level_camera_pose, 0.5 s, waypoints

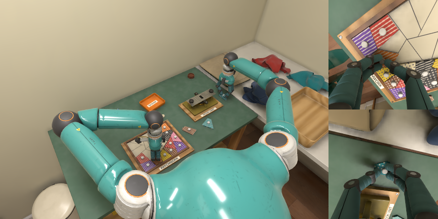R 348 859 927, 4 100 -4, 76 -5 -65, 9, tips 0 -14 145, 12 12 147, -12 13 147. L -43 845 504, 0 100 -5, -2 5 100, 3, tips 0 11 144, 12 -10 146, -12 -9 146. Base. Camera 882, -1 73 68, 100 1 0
R587715482504600496576495435009t500500500i500500500m500500500 L489711376500600495498505600003t500500500i500500500m500500500 B500500500

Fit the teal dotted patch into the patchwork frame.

R587711482504600496576495435000t500506498i500495498m500495498 L489711376500600495498505600000t500499500i500501500m500501500
